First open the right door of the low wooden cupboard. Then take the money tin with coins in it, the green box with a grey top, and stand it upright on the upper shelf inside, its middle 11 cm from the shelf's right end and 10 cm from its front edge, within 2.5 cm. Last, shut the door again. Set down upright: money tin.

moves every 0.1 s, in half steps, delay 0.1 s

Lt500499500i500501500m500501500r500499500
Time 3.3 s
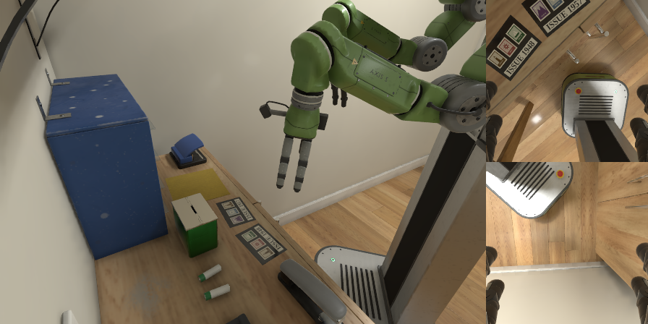C531 R564568457497599487414491449126t518426647i518574647m482574647r482426647e639530469 L526579377495600508524493597126t518574647i518426647m482426647r482574647e603540373

R498498494500496503500t500506500i500494500m500494500r500506500 L496492498500498503500t500495500i500505500m500505500r500495500
R493498488501490507500t500512500i500489500m500489500r500511500 L483482495498494507500
R485496478502484512500i500489500m500489500r500511500 L471470492496490511500i500503500m500503500r500497500
R478494472501478514500t500509499i500489499m500489499r500511499 L461460490494488515500t500493502i500511503m500511503r500489503
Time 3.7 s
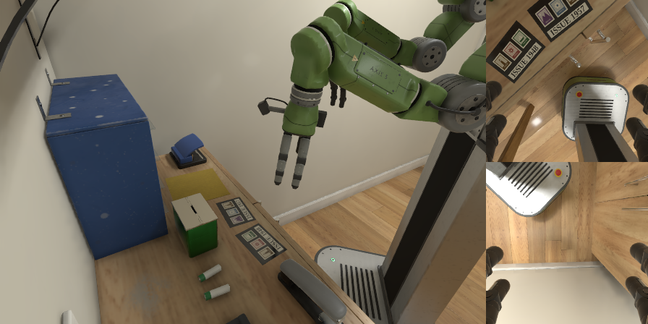C531 R563568455494599487417488445115t518435647i518566647m482566647r482434647e639531469 L524577376491599507521495598123t518569647i518431647m482431647r482569647e602539373

R473492466502474516500t500506500i500489500m500489500r500511500 L452450487492486519500t500499500i500501500m500501500r500499500
R472492461503470520500t500505500i500489500m500489500r500511500 L443442486492482522500t500495501i500509502m500509502r500491502
R469492458503468520500t500506500i500488500m500488500r500512500 L440438486492480525500t500490502i500517502m500517502r500483502
R469492458503468520500t500507500i500489500m500489500r500511500 L439436485492480525500t500502500i500497499m500497499r500503499
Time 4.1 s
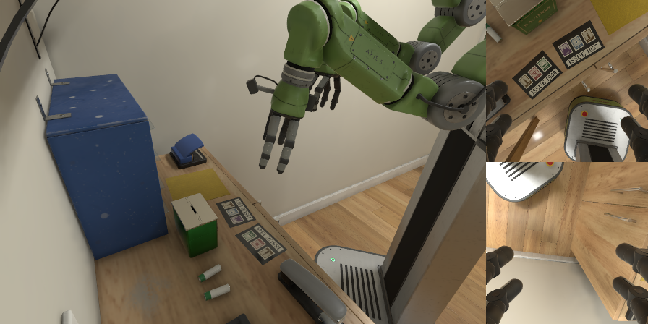C531 R556566447483598487434479428091t518444647i518551647m482551647r482449647e636534471 L511564373475597499508504600107t518563648i518440649m482440649r482560649e595538373

R471492457502468522500t500508500i500489500m500489500r500511500 L443434486492480525500t500505499
R471490457502468522500t500508500i500488500m500488500r500512500e496508501 L447434488492480525500i500487497m500487497r500513497e461500503
R468490457503468520500t500508500i500489500m500489500r500511500e486504498 L453432492493480523500e464498503
R469490455503468520500t500509500i500495500m500495500r500505500e489500499 L459428494495480522500t500501499e464492506
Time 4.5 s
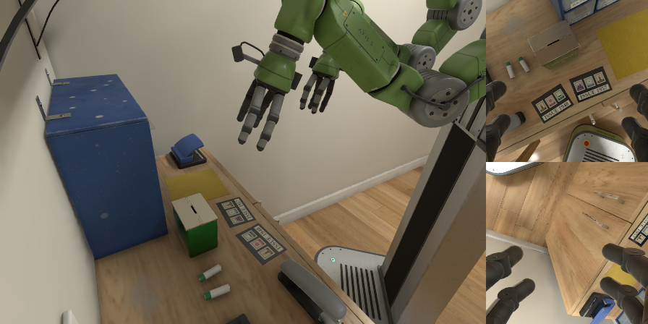C531 R549565437473595484457473414068t518454647i518538647m482538647r482462647e633536470 L498550370460591488492509599119t518568647i518433647m482433647r482567647e587537374

R468490454503468520500t500509500i500495500m500495500r500505500 L465424495496478524500
R468490454503468520500t500510500e478516492 L472422497496476524500e485492504
R468490454503468520500t500503500i500492499m500492499r500508499e485514494 L480420501497476522500e473482511
R468488454503468520500t500512498i500480495m500480495r500520495e480512491 L487418503498476520500e482488507
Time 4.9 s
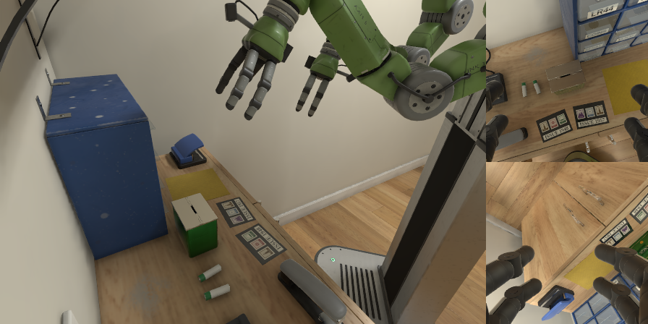C531 R541563427463591480482472406053t518464647i518533647m482533647r482467647e628537469 L491534369449583478474509596120t518568647i518432647m482432647r482568647e580534376

R468488454505468519500t500501500i500499500m500499500r500501500 L492416506498476520500e478468515
R467488452506468521500t500502500i500505501m500505501r500495501 L498416507499476518500
R470490452505470519500i500511502m500511502r500489502 L502420509502478519500
R474492457504474517500 L507430509502480516500
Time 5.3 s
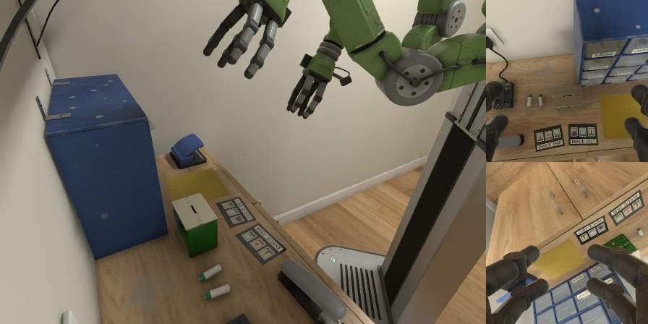C531 R534561417457586474508475403048t518467646i518531646m482531646r482469646e623538466 L490517370442576469457504590120t518568646i518432647m482432647r482568647e576527379

R478492466502478516500 L509442508502484512500
R484492477502484512500e495506497 L508458507502488509500e501472507
R493496488501490507500e489508493 L507474505
R499496493500496503500e493506495 L505488503500498503500
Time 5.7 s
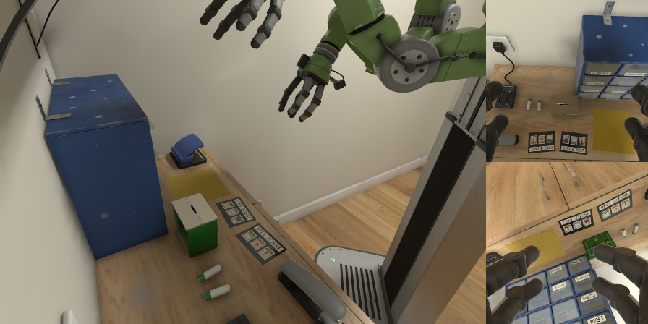C531 R529559411453583470521478405050t518467646i518533646m482533646r482467646e620539465 L491508371441572465449500586120t518568646i518432647m482432647r482568647e575522380

Re498502497
hold
hold
hold
hold
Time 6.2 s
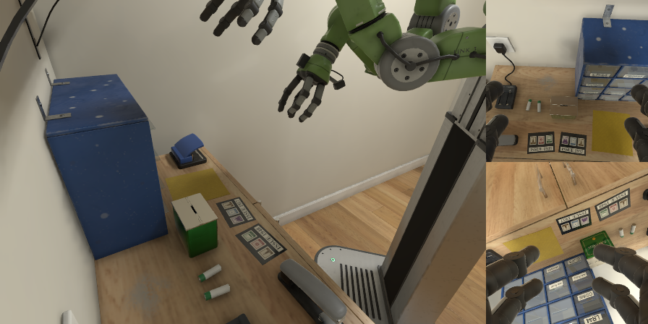C531 R529559411453583470522478405050t518467646i518533646m482533646r482467646e620539464 L491507371440572464449500586120t518568646i518432647m482432647r482568647e575522381

R504498502 L506498501
hold
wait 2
R503500500
R503504500e500502500 L503502500e502502499
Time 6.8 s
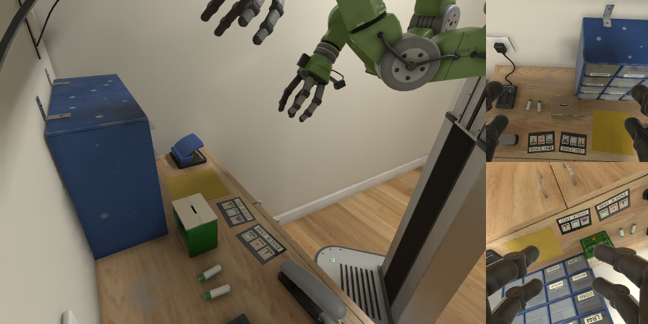C531 R530559411453583470522478405050t518467646i518533646m482533646r482467646e620539465 L491507371440572464449500586120t518568646i518432647m482432647r482568647e575522381

R503510500e500510500 L503510500e502508499
R503518500e500520500 L503520500e500518500
R501526502e500528500 L503526500e498528501
R501534502e500532500 L503534500e500532500
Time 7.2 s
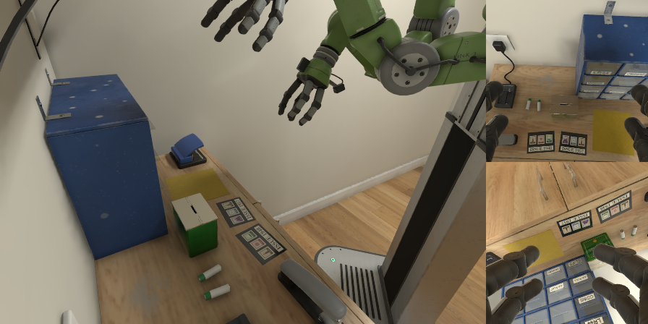C531 R530563411453583470522478405050t518467646i518533646m482533646r482467646e620543465 L491511371440572464449500586120t518568646i518432647m482432647r482568647e576526380

R503542500e501534502 L503540500e504538499
R503542500e501536502 L503540500e502538499
R503538500e500536500 L503538500e500538500
R503536500e500538500 L503536500e500536500
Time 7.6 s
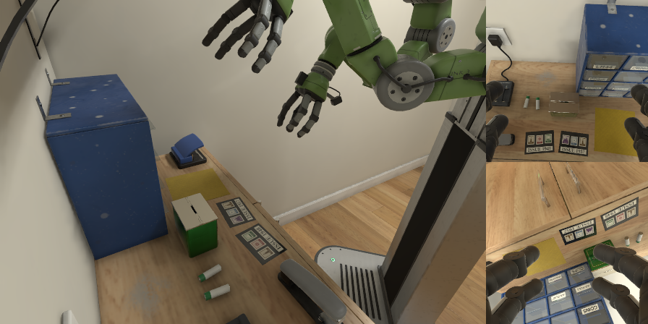C531 R530572411453583470522478405050t518467646i518533646m482533646r482467646e621551465 L491520371440572464449500586120t518568646i518432647m482432647r482568647e576534380

R503536500e499538498 L503536500e500536500
R501534502e497536500 L503534500e498536501
R501532502e499536498 L503534500e497534500
R503532500e499534498 L503532500e498534501
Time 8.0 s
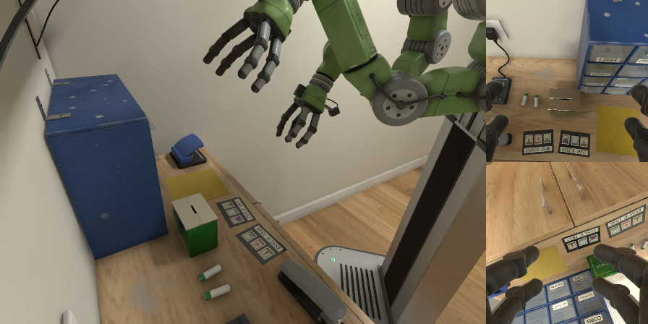C531 R530580411453583470522478405050t518467646i518533646m482533646r482467646e621558465 L491527371440572464449500586120t518568646i518432647m482432647r482568647e576541380

R503534500e499534498 L503534500e498534501
R503536500e500536500 L503534500e498534501
R503536500e499536498 L503536500e500536500
R500532500e499534498 L501534502e498534501
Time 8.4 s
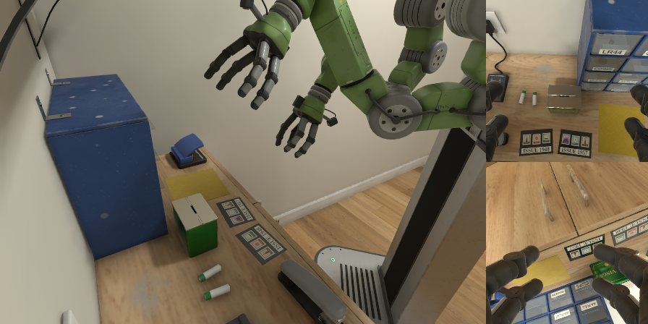C531 R530587411453583470522478405050t518467646i518533646m482533646r482467646e621566465 L491535371440572464449500586120t518568646i518432647m482432647r482568647e576549380

R500534500e499534498 L501534502e500534500
R503534500e500534500 L503532500e498534501
R503532500e500534500 L503532500e497534500
R503534500e500534500 L503534500e500534500
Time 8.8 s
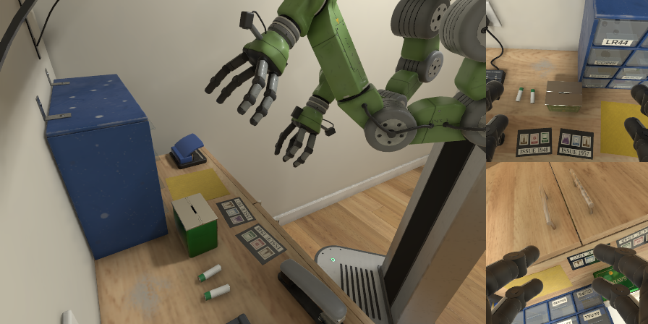C531 R530595411453583470522478405050t518467646i518533646m482533646r482467646e621573465 L491542371440572464449500586120t518568646i518432647m482432647r482568647e576556380

R501534502e499534498 L503534500e500534500
R503532500e499534498 L503532500e498532501
R503530500e499534498 L503530500e497532500
R503534500e499534498 L503534500e500534500
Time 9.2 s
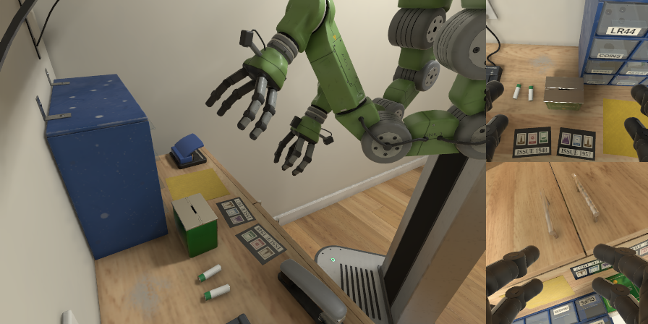C531 R530602411453583470522478405050t518467646i518533646m482533646r482467646e621581465 L491550371440572464449500586120t518568646i518432647m482432647r482568647e576563380

R501534502e499534498 L503532500e498534501
R500534500e499534498 L503534500e500534500
R502532499e499534498 L503532500e500532500
R503532500e500534500 L502532499e498532501
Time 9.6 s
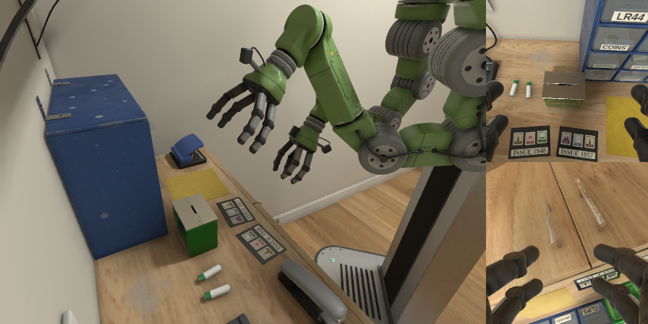C531 R530609411453583470522478405050t518467646i518533646m482533646r482467646e621588465 L491557371440572464449500586120t518568646i518432647m482432647r482568647e577571380

R503532500e500534500 L502532499e497532500
R503532500e500534500 L501532502e498532501
R503532500e500532500 L501532502e498532501
R501532502e499532498 L503530500e498532501
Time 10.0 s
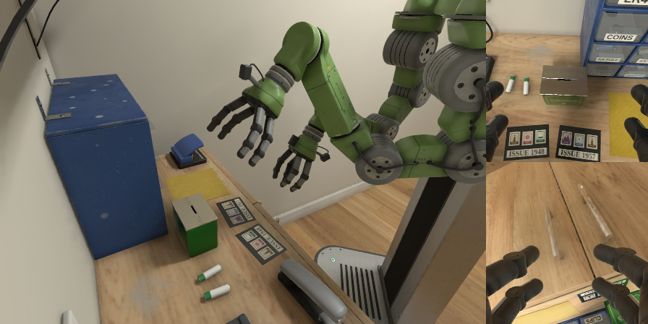C531 R530616411453583470522478405050t518467646i518533646m482533646r482467646e621595465 L491564371440572464449500586120t518568646i518432647m482432647r482568647e576578380

R501532502e499532498 L503530500e500532500
R502532499e499532498 L503532500e500532500
R502532499e500532500 L503532500e500532500
R503530500e500532500 L503530500e498532501
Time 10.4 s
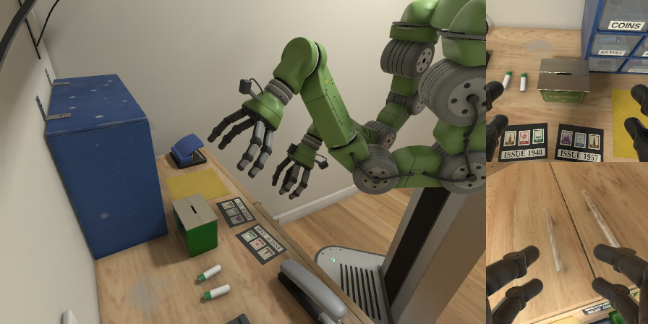C531 R530622411453583470522478405050t518467646i518533646m482533646r482467646e621600465 L491570371440572464449500586120t518568646i518432647m482432647r482568647e576583380

R501530502e499532498 L503530500e498530501
R501532502e499532498 L503530500e498532501
R501532502e499532498 L503530500e498532501
R503530500e500532500 L501532502e498532501
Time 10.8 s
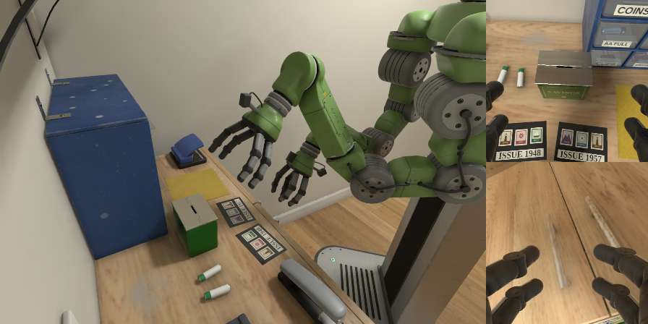C531 R530630411453583470522478405050t518467646i518533646m482533646r482467646e621609465 L491578371440572464449500586120t518568646i518432647m482432647r482568647e576592380

R502530499e499532498 L501532502e500530500
R502530499e499532498 L503530500e500530500
R501530502e499530498 L502528499e498530501
R503526500e499530498 L502526499e497528500
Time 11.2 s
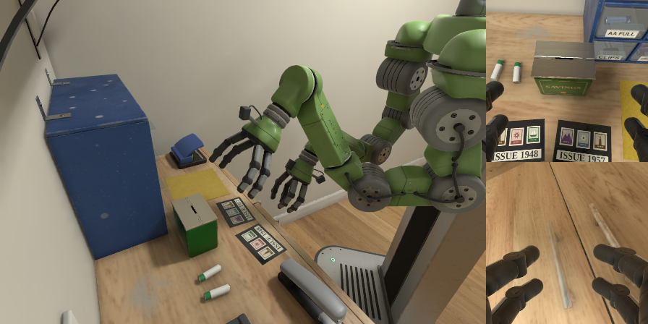C531 R530636411453583470522478405050t518467646i518533646m482533646r482467646e621615465 L491584371440572464449500586120t518568646i518432647m482432647r482568647e576598380

R503520500e496528498 L503520500e493524501
R502512499e496520498 L503512500e494516502
hold
Re497500500 Le497500500
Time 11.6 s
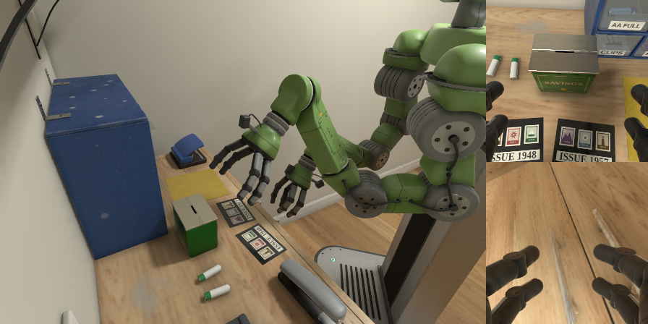C531 R530639411453583470522478405050t518467646i518533646m482533646r482467646e620620465 L491587371440572464449500586120t518568646i518432647m482432647r482568647e576602381

L503498500
R501500502
hold
R498502501t500504500i500496500m500496500r500504500
R488512497t500509500i500491500m500491500r500509500
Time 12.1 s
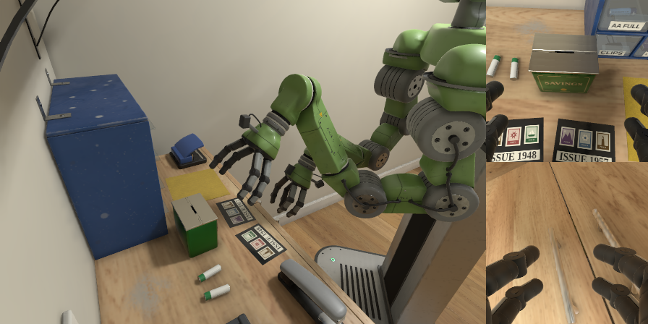C531 R530640411453583470522478405049t518468646i518532646m482532646r482468646e620620465 L491587371440572464449500586120t518568646i518432647m482432647r482568647e575602381

R472522494t500512500i500488500m500488500r500512500
R458532492t500508500i500492500m500492500r500508500
R450538492t500508498i500488497m500488497r500512497
R447542491t500502500i500498500m500498500r500502500
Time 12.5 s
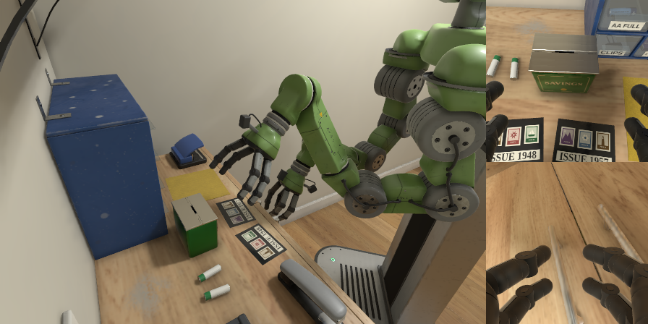C531 R521646409453583470522478405026t518479646i518521646m482521646r482479646e614621462 L491587371440572464449500586120t518568646i518432647m482432647r482568647e575602381

R453538492t500504501i500496501m500496501r500504501
R462530494t500502501
R475520497501502502500t500504501i500496501m500496501r500504501
R489508499t500505500i500494500m500494500r500506500
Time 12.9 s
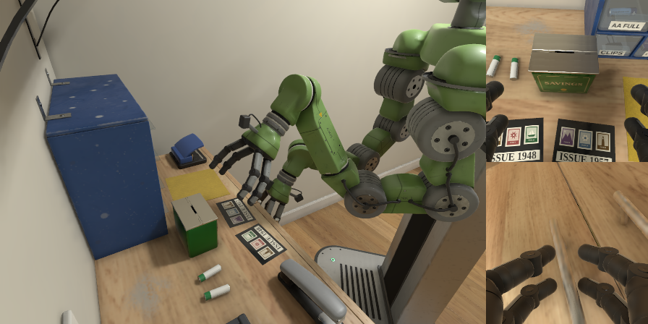C531 R513653408453583470522478405018t518483647i518517647m482517647r482483647e609621459 L491587371440572464449500586120t518568646i518432647m482432647r482568647e576602381

R499500498500500500500t500505500i500494500m500494500r500506500
Rt500506500i500494500m500494500r500506500
Rt500506500i500494500m500494500r500506500
Rt500506500i500494500m500494500r500506500
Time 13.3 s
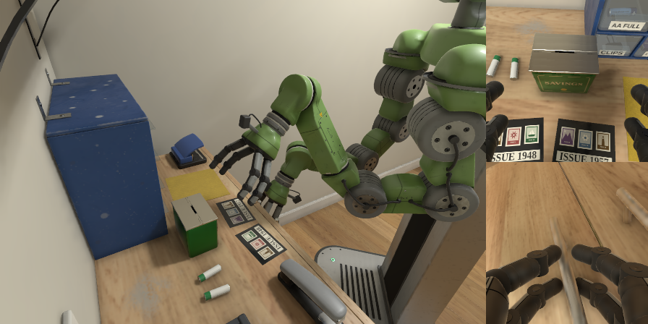C531 R512653408453583471521478405005t518490647i518511647m482511647r482489647e608621459 L491587371440572464449500586120t518568646i518432647m482432647r482568647e576602381

R501500502t500506500i500494500m500494500r500506500
R508500507500498500500t500506497i500492496m500492496r500508496 L495496494
R518498513501494502500t500515493i500479489m500479489r500521489 L485490484
R530498525501488502500i500479489m500479489r500521489 L480488478500502500500
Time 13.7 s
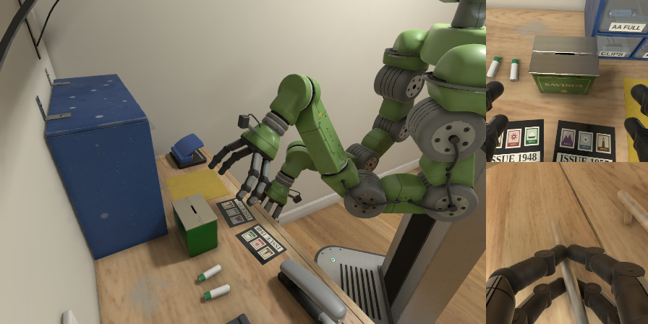C531 R514653409454583470523479405000t518495646i518506646m482506646r482495646e610622460 L490587369440572464449500586120t518568646i518432647m482432647r482568647e574601380

R543500538503484500500t500507498i500490496m500489496r500509497 L481488479
R555500553506480501500t500502499i500495498m500495498r500501499 L489492486
R565500566506476501500m500495498
R568500576507472502500i500495498m500496497r500500499
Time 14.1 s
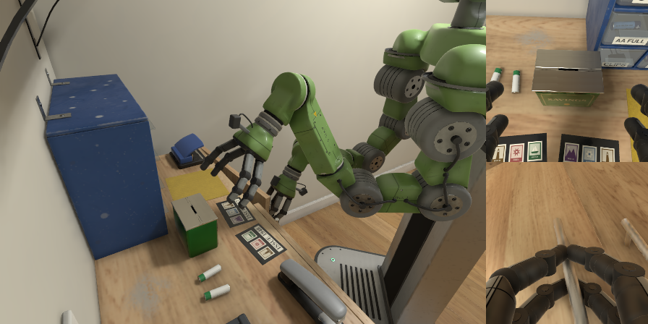C531 R524653419458584466537482409000t518494647i518506647m482506647r482496645e620622466 L486585366440572465449500586120t518568646i518432647m482432647r482568647e571600379

R567500584508470504500t500503498 L501498502
R561500589508470504500m500497498r500501499
R555502594507470505500t500503498
R550500598508470507500
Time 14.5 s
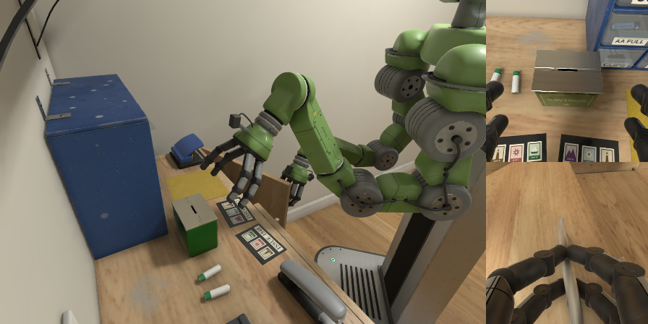C531 R538653438462584461556488418000t518494646i518506647m482507646r482494645e634625469 L486585366440572465449500586120t518568646i518432647m482432647r482568647e571600379

R544500600509470508500
R538500603509472508500e502524483
R531500606509472508500t500503499i500496498e489514486
R522500608509472508500 L503498500
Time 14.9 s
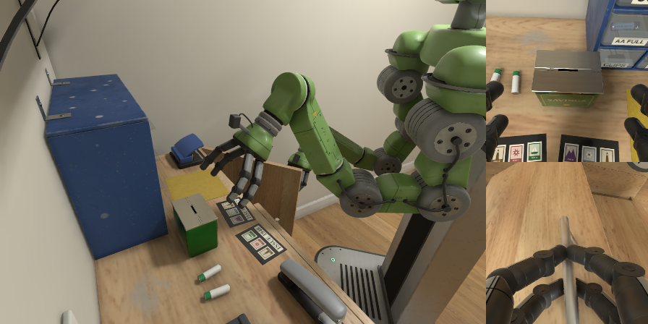C531 R545653456465584458571495430000t518494646i518506647m482507646r482494645e637629467 L486585366440572465449500586120t518568646i518432647m482432647r482568647e571600379

R515500608510474510500
R509500611512474511500
R505500612510474513500t500502498
R496500613511476514500
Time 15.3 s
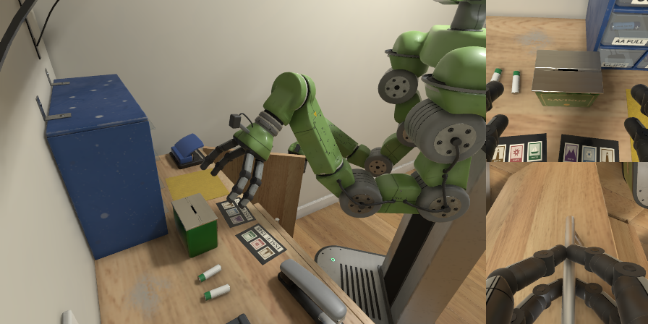C531 R548653482466583456585507447000t518494646i518506646m482507646r482494645e629628468 L486585366440572465449500586120t518568646i518432647m482432647r482568647e571600379

R489500611511476514500
R484498608512478516500
R478498604511478517500t500503499
R476498591512480516500m500496498
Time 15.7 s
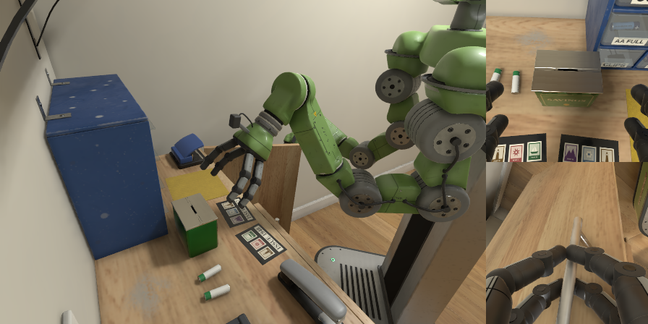C531 R545653502464582456590519461000t518493646i518506646m482507646r482494645e620626475 L486585366440572465449500586120t518568646i518432647m482432647r482568647e571600379

R476498576511484514500
R479498557509488511500r500503499
R484498544507492509500
R490498523505496506500
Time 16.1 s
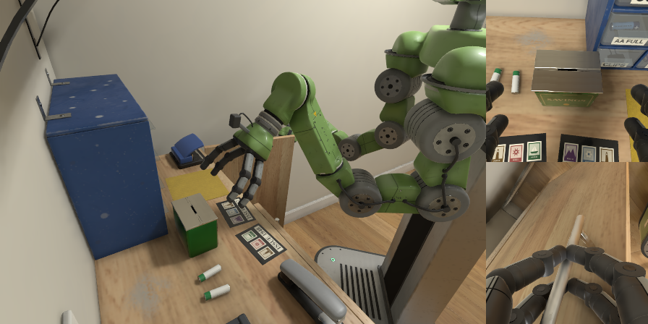C531 R540653517462581456592529473000t518493646i518506646m482507646r482494645e612623486 L486585366440572465449500586120t518568646i518432647m482432647r482568647e571600379

R496498508
hold
hold
hold
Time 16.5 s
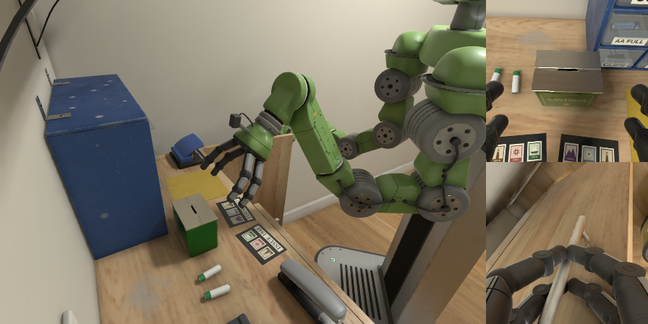C531 R539653519460581457592531474000t518493646i518506646m482507646r482494645e611622488 L486585366440572465449500586120t518568646i518432647m482432647r482568647e571600379

hold
R500498497
Rt500502499 L500500497
hold
R500500497
hold
Lt500497500i500501500m500501500r500499500
L493510495i500503501m500503501r500497501
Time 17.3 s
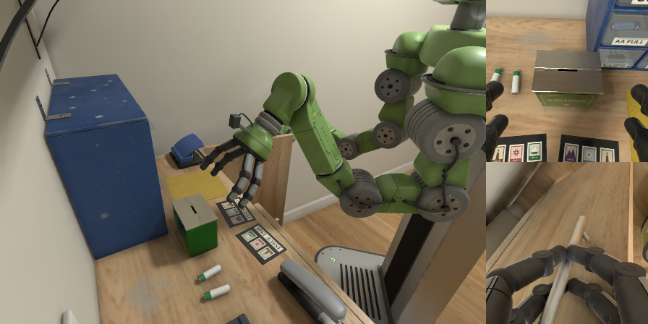C531 R539653519460581457592531474000t518493646i518506646m482507646r482494645e611623488 L486585366440572465449500586119t518568647i518432647m482432647r482568647e571601379

L483524488t500492501i500510502m500510502r500490502
L469542481t500499500i500502500m500502500r500498500
Rt500503499 L459556474t500496501i500507501m500507501r500493501
L455562472t500503500i500496499m500496499r500504499
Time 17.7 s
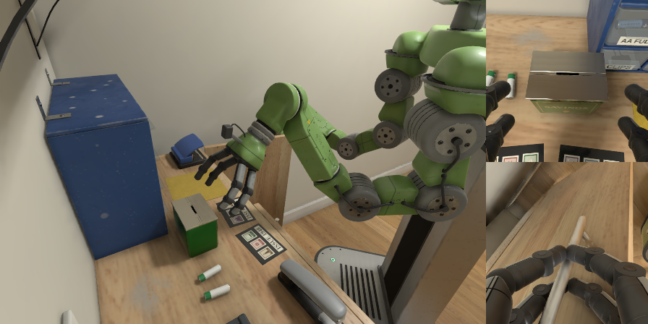C531 R539653519460581457592531474000t518493646i518506646m482507646r482494645e611623488 L480593363440572465449500586109t518563647i518438648m482438648r482562648e570604378

L458560472500502500500i500498499m500498499r500502499
L466550476t500497499i500503499m500503499r500497499
L475536482t500490499i500510499m500510499r500490499
L487520490t500487500i500511500m500511500r500489500
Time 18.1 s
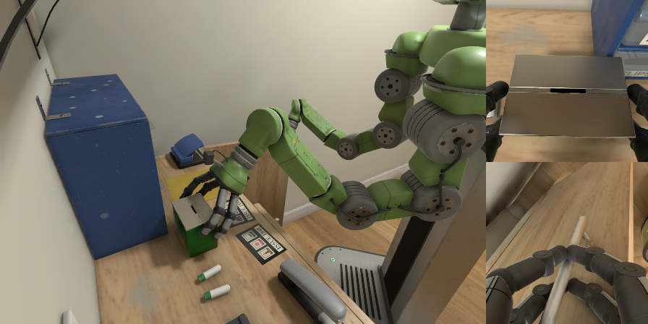C531 R539653519461581457592531474000t518494646i518507646m482507646r482494645e611623488 L473603358440573465450500587107t518562647i518439647m482439647r482561647e569608376

Lt500499500i500502500m500502500r500498500
Lt500491502i500515502m500514502r500485502
Lt500478500i500533499m500533499r500467499
Lt500468498i500545495m500546495r500454495
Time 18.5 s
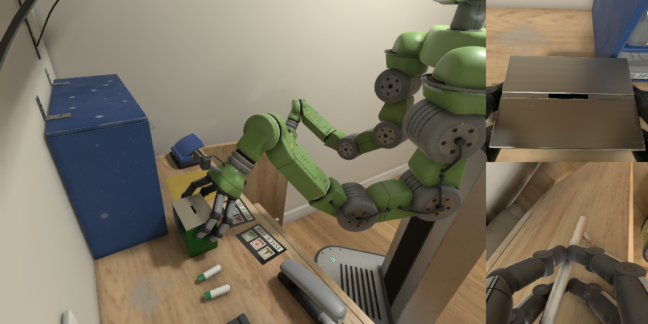C531 R539653519460581457592531474000t518494646i518507646m482507646r482494645e611623488 L472605358440572465450500587095t518556647i518445647m482445647r482556647e568609375

L503488500
L510466500i500545494
L523442507t500471498m500545494
L541430519
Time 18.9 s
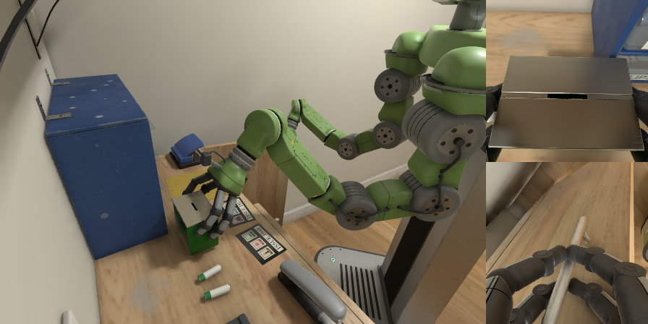C531 R539653518461581457592531474000t518494646i518507646m482507646r482494645e611623488 L474599358440572465450500587094t518555647i518445647m482445647r482555647e568606376

L558444541500502500500
L570470562500506500500
Rt500502499 L568490582500514500500
R502498499 L555496594500522500500
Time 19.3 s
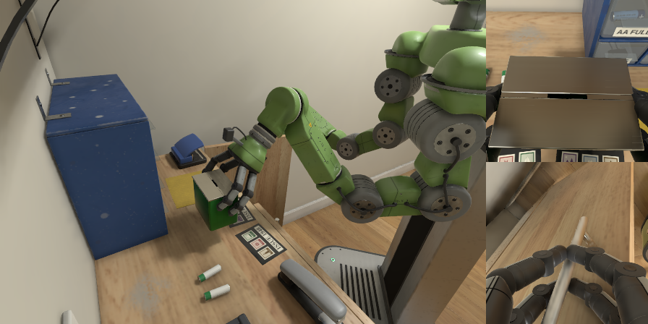C531 R539653518460581457592531474000t518494646i518506646m482507646r482494645e611623488 L486592371438572468455500589094t518555647i518445647m482445647r482555647e575605379

Re500498500 L544498600500528500500e532510518
L540500601502532499500e527508514
L538500603502534499500e524504514
L538498603502534499500e521502514
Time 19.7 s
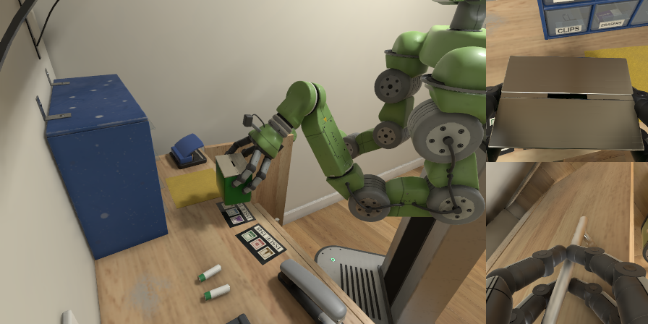C531 R539653518461581457592531474000t518493646i518506646m482507646r482494645e611622488 L495592392433572482475500597094t518555647i518445647m482445647r482555647e582606382

L538498603500534500500e517502515
L537500604500534500500e514502514
Re500498500 L535508602502534499500e513508513
Re500496500 L535522598502536499500e513516510
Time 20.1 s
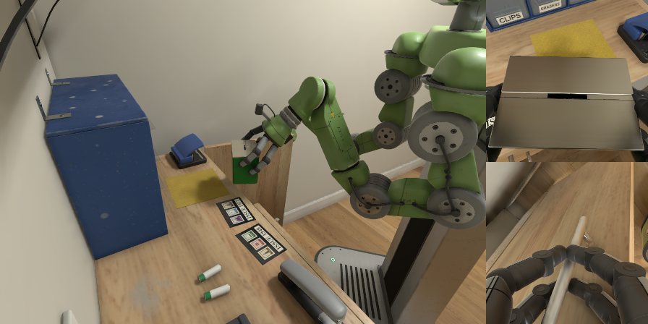C531 R539653518460581457592531474000t518493646i518506646m482507646r482494645e611622488 L501593412430572496496501600094t518555647i518445647m482445647r482555647e585607385

L530544589502534499500
L521568575502530499500
L512586554503524500500
L507598535501518502500
